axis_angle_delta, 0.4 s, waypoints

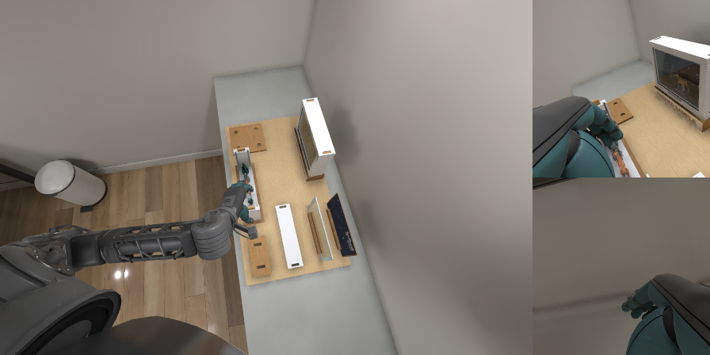R 303 -250 1199, 93 -5 36, -36 0 93, 96, tips 15 -12 123, 21 106 124, 4 106 125, -13 107 122. L 336 154 249, 19 -24 -95, -84 -54 -3, 81, tips 15 -1 124, 21 -96 126, 4 -98 125, -12 -98 122. Base. Head 29 68. Camera 209 27 914, 32 18 -93, 48 -88 0

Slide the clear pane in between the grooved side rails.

right index: 0.0 0.0 0.0; ring: 0.0 0.0 0.0
left position: 1.6 -5.0 -1.4; rotation: 0.25 -0.02 -0.97 17.8; gripper: 4.5; thumb: 0.0 -2.0 0.0; index: 0.0 1.8 0.0; middle: 0.0 1.9 0.0; ring: 0.0 1.7 0.0
base: 0.0 0.0 0.0
